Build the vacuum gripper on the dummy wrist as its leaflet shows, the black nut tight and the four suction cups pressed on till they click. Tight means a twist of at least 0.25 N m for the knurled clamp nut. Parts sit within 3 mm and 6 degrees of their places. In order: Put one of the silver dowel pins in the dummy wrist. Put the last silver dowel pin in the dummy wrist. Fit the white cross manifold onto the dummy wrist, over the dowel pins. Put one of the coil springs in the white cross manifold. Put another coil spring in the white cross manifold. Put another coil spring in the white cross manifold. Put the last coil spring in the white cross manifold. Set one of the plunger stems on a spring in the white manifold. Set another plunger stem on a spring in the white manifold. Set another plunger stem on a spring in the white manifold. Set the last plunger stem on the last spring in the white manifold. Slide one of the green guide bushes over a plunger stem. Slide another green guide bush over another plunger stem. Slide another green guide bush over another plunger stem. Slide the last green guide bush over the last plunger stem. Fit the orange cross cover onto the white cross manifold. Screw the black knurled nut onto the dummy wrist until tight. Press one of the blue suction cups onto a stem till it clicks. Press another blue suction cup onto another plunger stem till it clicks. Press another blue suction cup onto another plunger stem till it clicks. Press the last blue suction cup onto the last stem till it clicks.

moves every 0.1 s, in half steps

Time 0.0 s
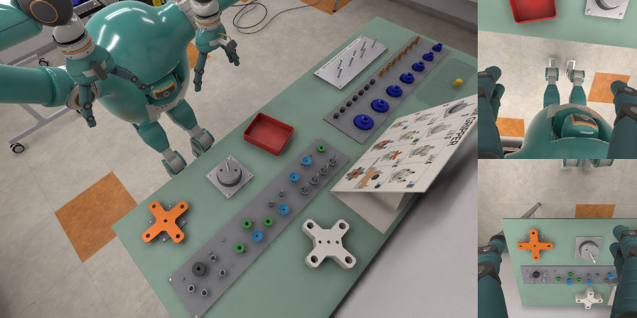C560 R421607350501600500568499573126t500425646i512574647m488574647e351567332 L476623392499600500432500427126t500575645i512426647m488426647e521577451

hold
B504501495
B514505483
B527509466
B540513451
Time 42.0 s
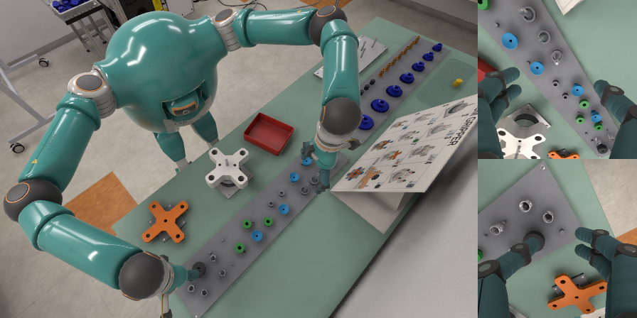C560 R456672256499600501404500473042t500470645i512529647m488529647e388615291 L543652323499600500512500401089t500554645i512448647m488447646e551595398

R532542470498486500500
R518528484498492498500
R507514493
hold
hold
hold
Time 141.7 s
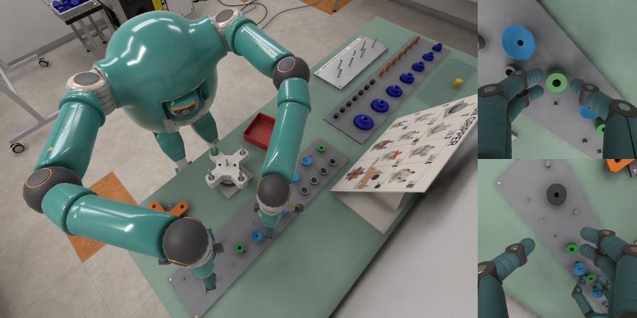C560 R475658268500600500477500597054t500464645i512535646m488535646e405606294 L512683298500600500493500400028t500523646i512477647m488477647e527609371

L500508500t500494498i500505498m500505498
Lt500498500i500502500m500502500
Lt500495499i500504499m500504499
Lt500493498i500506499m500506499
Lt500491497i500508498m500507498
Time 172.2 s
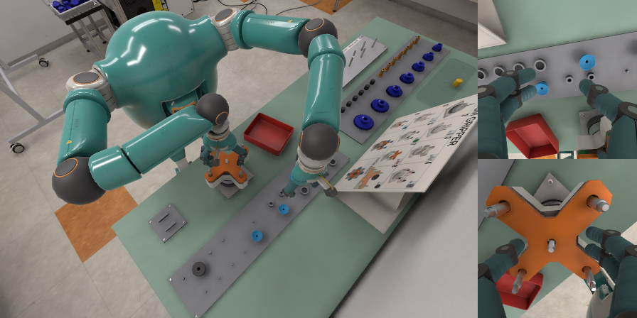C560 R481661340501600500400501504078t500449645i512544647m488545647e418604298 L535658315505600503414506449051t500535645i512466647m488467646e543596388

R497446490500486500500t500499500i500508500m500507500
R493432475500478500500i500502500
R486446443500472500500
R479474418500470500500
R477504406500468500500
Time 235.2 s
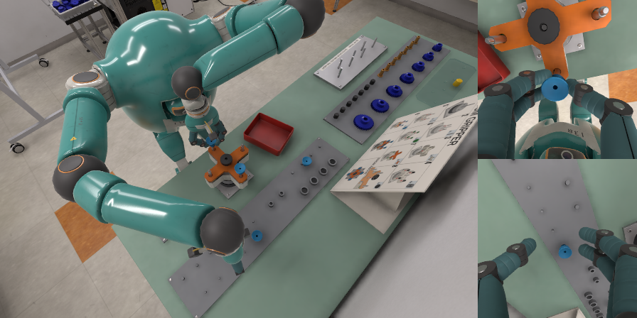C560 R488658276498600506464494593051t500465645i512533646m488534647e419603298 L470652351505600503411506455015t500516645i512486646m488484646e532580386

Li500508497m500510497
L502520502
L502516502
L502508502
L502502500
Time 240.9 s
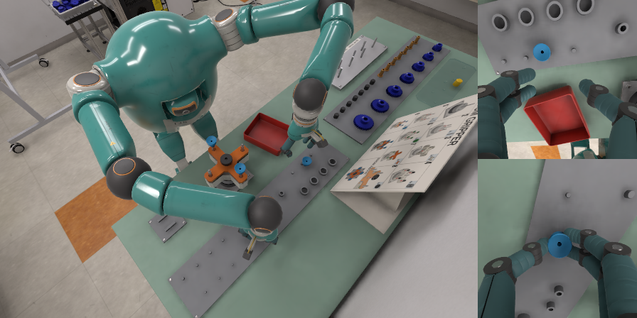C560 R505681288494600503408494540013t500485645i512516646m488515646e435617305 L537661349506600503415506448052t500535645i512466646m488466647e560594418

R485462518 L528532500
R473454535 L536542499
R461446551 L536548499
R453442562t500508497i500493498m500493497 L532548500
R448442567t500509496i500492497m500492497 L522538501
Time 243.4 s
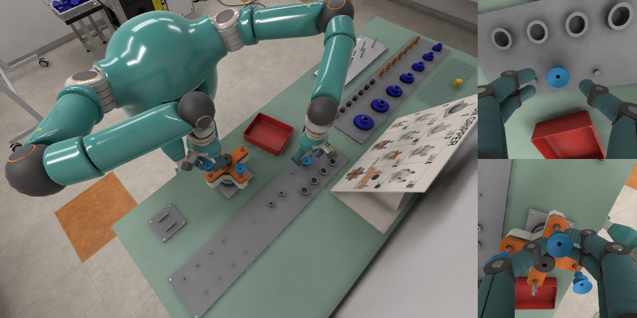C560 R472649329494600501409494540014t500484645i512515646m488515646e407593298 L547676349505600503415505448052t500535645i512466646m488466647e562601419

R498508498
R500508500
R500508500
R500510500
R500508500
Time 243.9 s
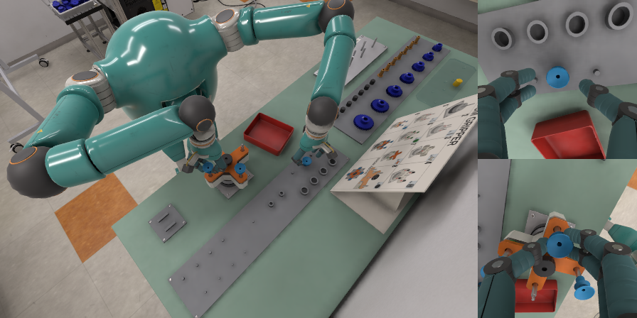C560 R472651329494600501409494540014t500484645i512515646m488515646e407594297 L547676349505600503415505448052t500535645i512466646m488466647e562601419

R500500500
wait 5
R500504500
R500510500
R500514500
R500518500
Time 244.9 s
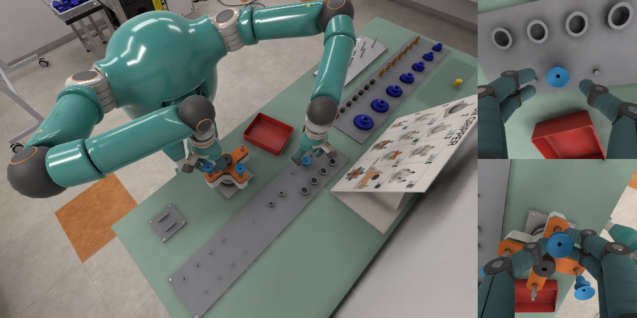C560 R472651329494600500409494540013t500484645i512515646m488515646e407594297 L547676349505600503415505448052t500535645i512466646m488466647e562601419

R500520500
R500522500
Rt500513495i500490497m500490497
hold
R498514500
R498506500
R500500500500500500500
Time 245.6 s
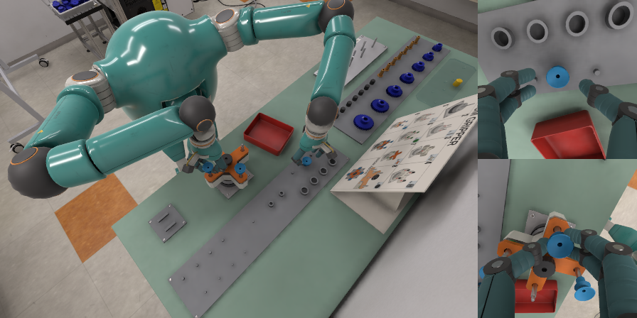C560 R472652329494600501409494540013t500485645i512515646m488515646e407594297 L547676349505600503415505448052t500535645i512466646m488466647e562601419

R500496500
R500494500
R500494500t500509497i500493498m500493498
Ri500492498m500492498
Rt500511496i500491497m500491497
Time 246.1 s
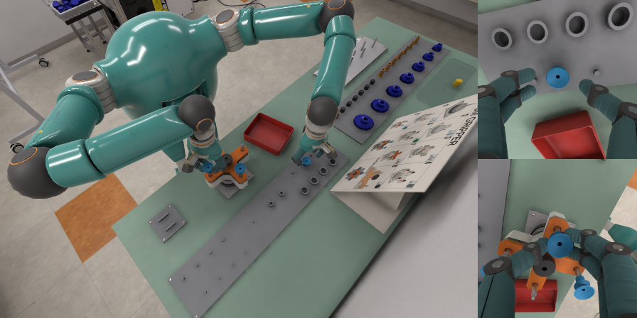C560 R472651329494600500409494540015t500484645i512516646m488515647e407594297 L547676349505600503415505448052t500535645i512466646m488466647e562601419

Rt500513495i500490497m500490497
Rt500514494i500489496m500490496
R500496500
hold
Rt500510496i500492497m500493497 L500502500t500496500i500504500m500504500
Rt500503499i500497499m500498499 L500510500t500488500i500512500m500512500
R500494500t500499500i500501500m500501500 L500518500i500512500m500512500
Rt500498500i500502500m500502500 L500524500t500488500i500512500m500512500
Rt500497500i500503500m500503500 L498524500500500498500t500489500i500512500m500512500
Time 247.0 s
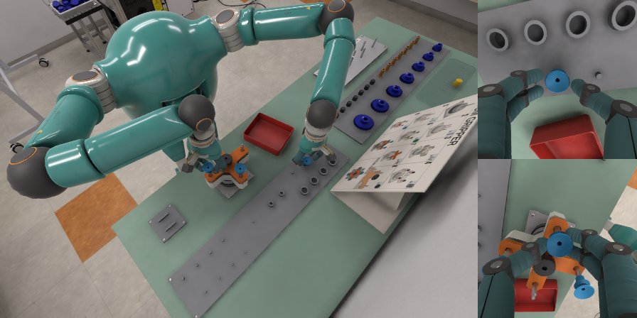C560 R472651328494600500409494540018t500482646i512518647m488516647e406594297 L547679349505600503415505448029t500524645i512477647m488477647e562602418

Rt500496500i500504500m500504500 L498520500t500499500i500501500m500501500
Rt500489499i500511499m500512499 L500514502t500495498i500503498m500504498
Rt500488499i500512499m500513499 Lt500492496i500505497m500506497
Rt500492500i500508500m500509500 L500502500t500486496i500511497m500511497
Rt500498500i500502500m500503500 Lt500490497i500509498m500508498
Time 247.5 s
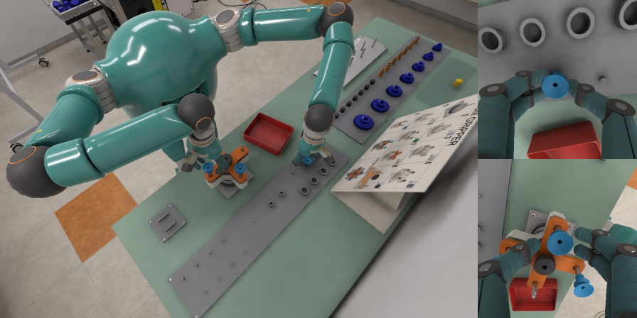C560 R472650329494600500409494540042t500470645i512529646m488529646e406594297 L547682349505600503415506448016t500517644i512482645m488484645e562604418

Lt500494499i500507499m500504500
Li500507498m500504499
Rt500501500i500499500m500499500 Lt500493498
Li500508498m500505499
hold
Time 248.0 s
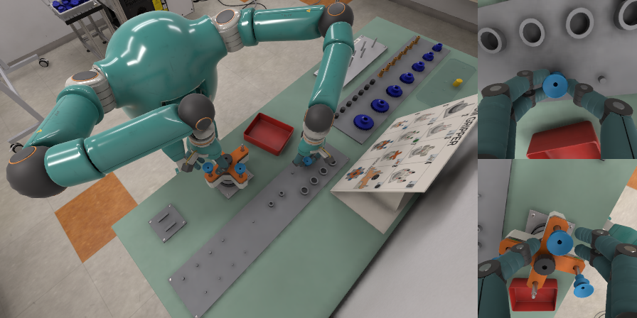C560 R472650329494600500409494540041t500471645i512529647m488529646e406594297 L547682349505600503415506448015t500516645i512483646m488485646e562604417

Lt500492497
Lt500491497i500508497m500506498
R500498500t500495500i500504500m500504500 L500498500i500509497
R500484500t500489500i500511500m500511500 L500488500t500491497
R496470497t500489500 L496474499500500502500t500491497m500506498
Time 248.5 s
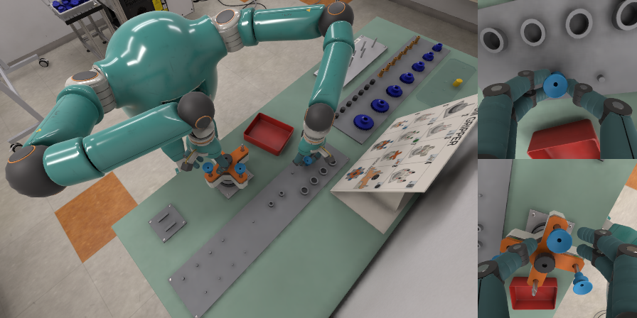C560 R471648329494600501409494540052t500464646i512534647m488534646e406593298 L547681349505600503415506448013t500516645i512484646m488486646e562603418

R474462482500496500500 L476462501i500509497
R448460465498492498500 L453454504t500490496i500510497m500507498
R428466450498492498500 L431446504
R419472442500492498500 L419442505
R418474440500490498500e396500504 L412442506500502500500t500489496e481462479
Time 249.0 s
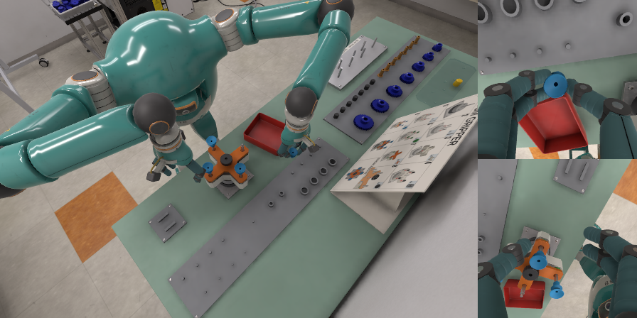C560 R455639317496600500406496534062t500459645i512539647m488539646e389592297 L531667350505600503415506448012t500515645i512485646m488487646e560597416

R417476442500490498500e399500512 L412442506i500510497m500507498e479460475
R415476442500490498500e403504517 L412442506e476462470
R418476440500490498500 L410444506
R418478440500490498500 L410446506502502500500
R417480442500490498500 L412448506
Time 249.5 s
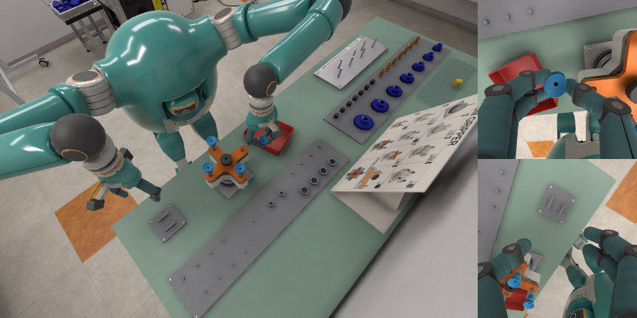C560 R432632301499600500403499525062t500459645i512539647m488539646e363593301 L507651352505600503414506450012t500515645i512485646m488487646e553587408

R423484445498492498500 L415458504
R432488450498492498500 L423470505
R452498465500494500500 L447492503t500488496i500511496m500508497e475482476
R473506480500496500500 L471508502500502502500
R489506490 L488510500
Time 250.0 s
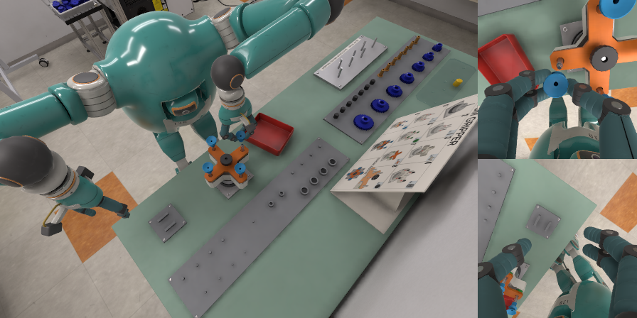C560 R419631291500600500402500519062t500459645i512539647m488539646e349595307 L492648353505600503413506450013t500516645i512485647m488487646e546581400

L496504499
R500500500
hold
L502500500
hold
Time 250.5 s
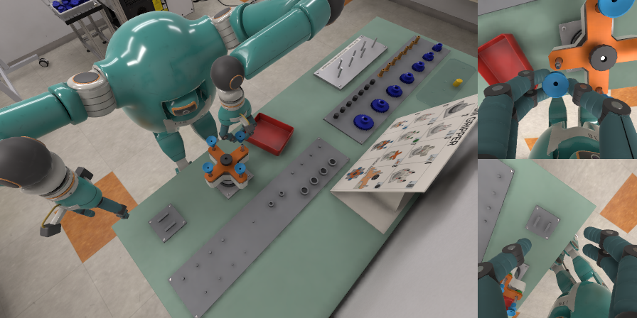C560 R419631291500600500402500519062t500459645i512539647m488539646e349596308 L492648353505600503413506450014t500516646i512484647m488487646e546582400

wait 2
L500502498
L503504494498500500500
L503504492496500499500
L503504494494500499500t500487494i500513495m500507497
L503506494
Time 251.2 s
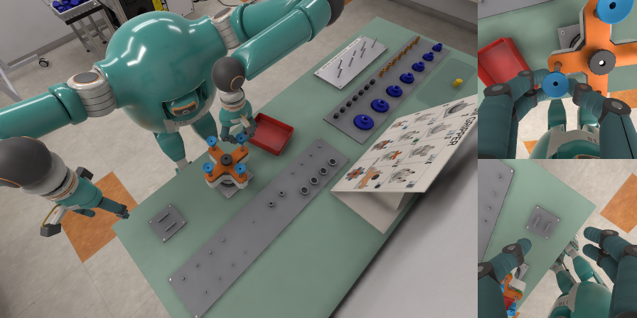C560 R419631291500600500402500519062t500459645i512539647m488539646e349596308 L492649352505600501413505450014t500516646i512484647m488487646e546582400

L503506496498500500500
L503506496
L502508498
L500508500
L498508500
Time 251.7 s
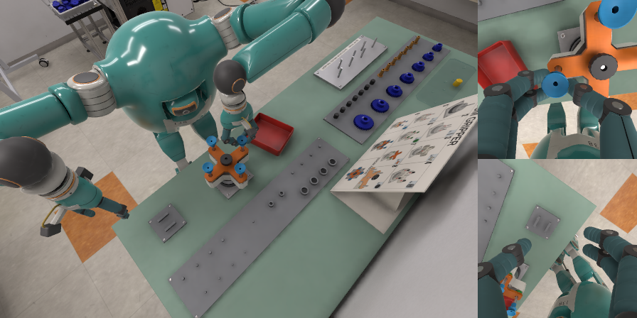C560 R419631291500600500402500519062t500459645i512539647m488539646e349596308 L493651351505600500413504450014t500516645i512484647m488487646e547583400

L500508500
L500508500
L500506500
L500500500
hold
hold
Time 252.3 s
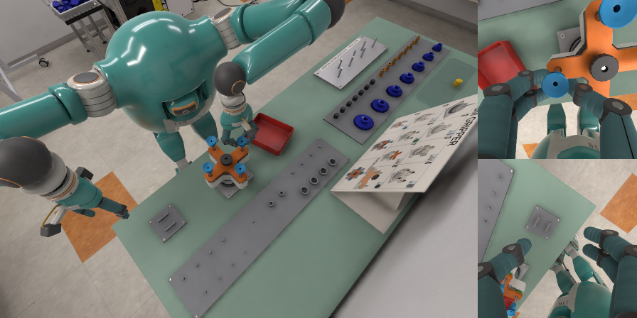C560 R419631291500600500402500519062t500459645i512539647m488539646e349596308 L493652351505600500413504450014t500516645i512484647m488487646e547584400

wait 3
L500504500
L500508500
L500514500
L500518500
L502520500500500500500
L502522500
Li500512497m500508498
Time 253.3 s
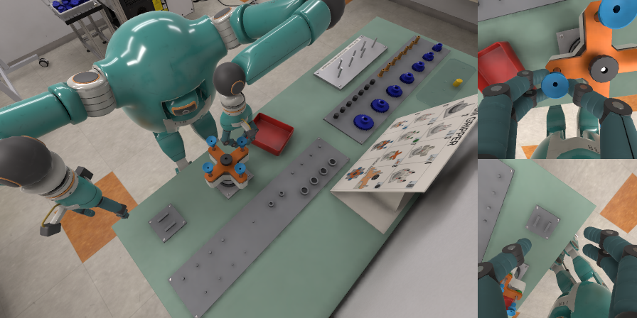C560 R418631291500600500402500519062t500459645i512539647m488539646e349595308 L493652351506600498414504450014t500516645i512483646m488487645e547584400

hold
L502514502
L502506502
L502500500
L500496500
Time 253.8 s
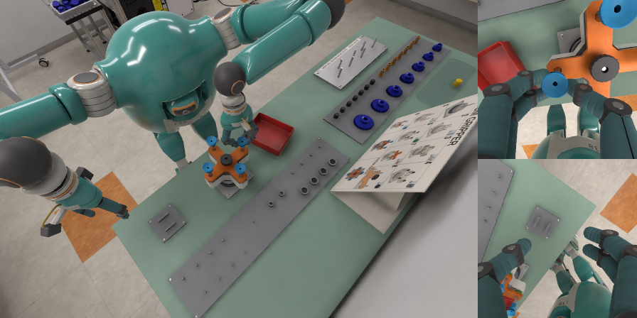C560 R419631291500600500402500519062t500459645i512539647m488539646e349596308 L493652351506600499413504450014t500516645i512483647m488487646e547584400

L500494500
L500494500
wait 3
L500494500t500493498i500506498m500504499
Lt500499500i500501500m500501500
Lt500501500i500498500m500498500
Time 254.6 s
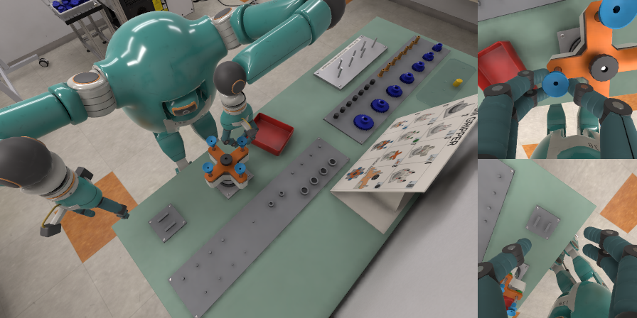C560 R419631291500600500402500519062t500459645i512539647m488539646e349596308 L493651351505600499413504450016t500518646i512483648m488486647e547584400

Lt500502500i500497500m500497500
Lt500503499i500496499m500496499
L500494502t500508499i500492499m500490500
L500486502t500512499i500489499m500486500
L504474503500498500500t500512499m500489500
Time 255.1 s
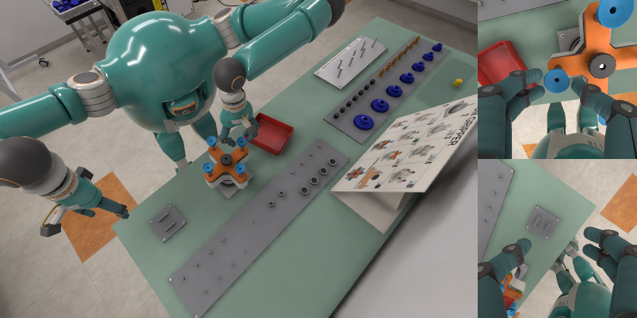C560 R419631291500600500402500519062t500459645i512539647m488539646e349596308 L493649351505600499414504450037t500528645i512473647m488475646e547583400

L522466513500488502500t500504500i500496499m500494500
L547464527502478502500i500501500m500499500
L567468538502472502500i500502500e532492573
L578472545500468502500e534496586
L582476548500466502500e532504589
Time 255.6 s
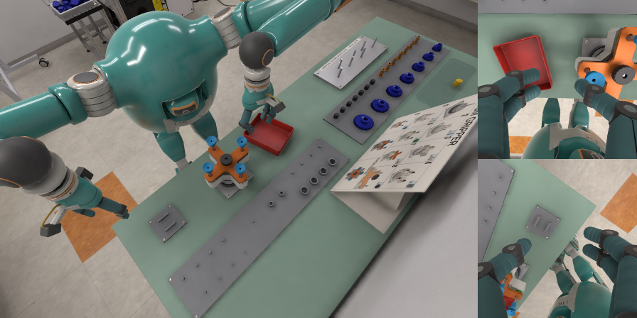C560 R419631291500600500402500519062t500459645i512539647m488539646e349595308 L509640360503600500428502431041t500530645i512472647m488472646e553581416

L584478550502466502500e528510589
L582480548502466502500e523514584
L582478548500466500500e517514581
L582480548500466500500e513516579
L582480546500468502500e508516574
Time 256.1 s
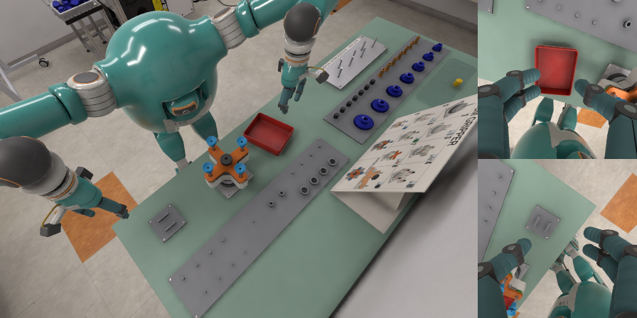C560 R419631291500600500402500519062t500459645i512539647m488539646e349596308 L531634373501600500453501412041t500530645i512472647m488472646e559585439

L584480546500468502500
L582482548500466502500
L577486545500468500500
L565492537500474500500
L545502526500482500500
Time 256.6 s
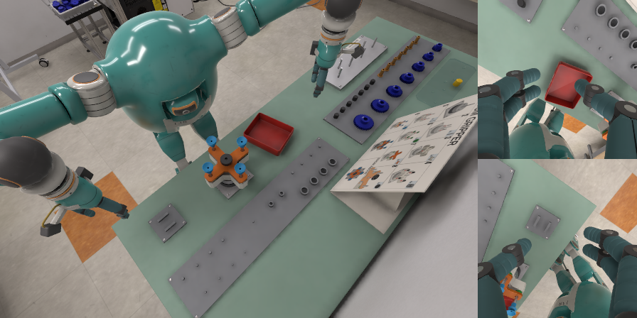C560 R419631291500600500402500519062t500459645i512539647m488539646e349595308 L551630384499600499479499402041t500530645i512472647m488472646e560590456

L528508516500488500500
L513506506
hold
hold
hold
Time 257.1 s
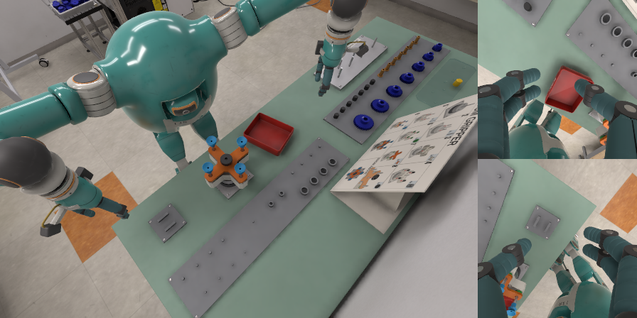C560 R419631291500600500402500519062t500459645i512539647m488539646e349595308 L554631385499600500482499402041t500530645i512472647m488472646e560591458

hold
hold
hold
hold
hold
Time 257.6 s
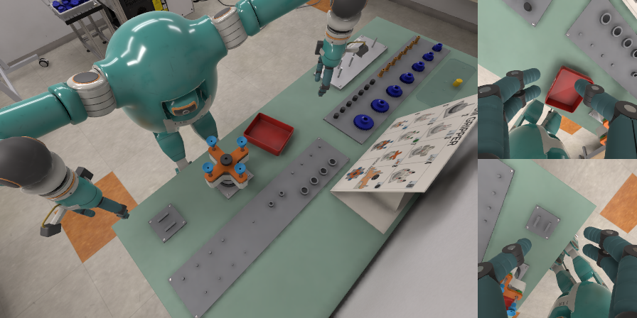C560 R419631291500600500402500519062t500459645i512539647m488539646e349595308 L554631385499600500482499402041t500530645i512472647m488472646e560591458

hold
hold
hold
hold
hold
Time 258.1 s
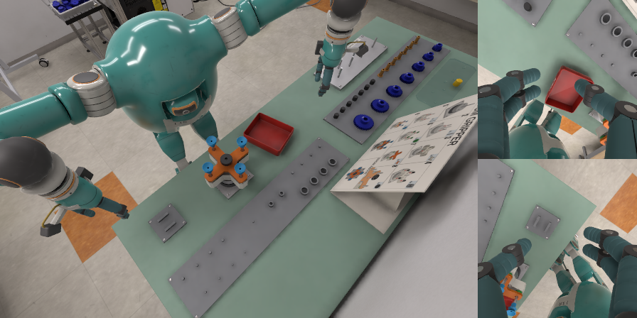C560 R419631291500600500402500519062t500459645i512539647m488539646e349595308 L554631385499600500482499402041t500530645i512472647m488472646e560591458

done
